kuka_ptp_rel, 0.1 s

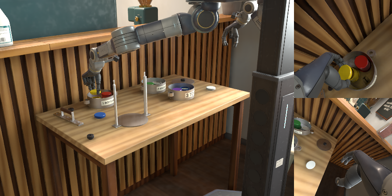R joints 77 42 -54 125 45 -103 10, 401 -318 256, 0 0 -100, 100 0 0, 53, tips 15 13 124, 24 81 125, 6 81 125, -10 40 66, -22 39 59. L joints 60 76 -105 58 85 -33 0, 606 439 83, 0 0 -100, -100 0 0, 47, tips 15 -13 124, 24 -76 125, 6 -76 125, -10 -43 56, -22 -42 51. Torso joints 621. Base. Camera -787 1049 579, 78 -52 -34, -56 -83 -2

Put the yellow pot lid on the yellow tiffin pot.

R: GRIP(52.7)
L: PTP_REL {A1 -0.50, A2 -0.98, A3 0.22, A4 -1.28, A5 0.11, A6 0.46, A7 -1.00}
L: GRIP(32.6)
